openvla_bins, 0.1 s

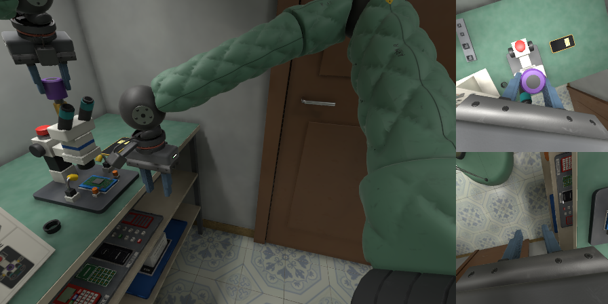R -171 91 543, -1 86 52, -96 -15 23, 40. L -430 -163 543, -27 67 69, 72 -34 61, 43. Base. Camera 1292, 0 -85 -52

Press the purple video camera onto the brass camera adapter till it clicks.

128 128 128 128 128 128 92 128 128 128 128 128 128 76 128 128 128
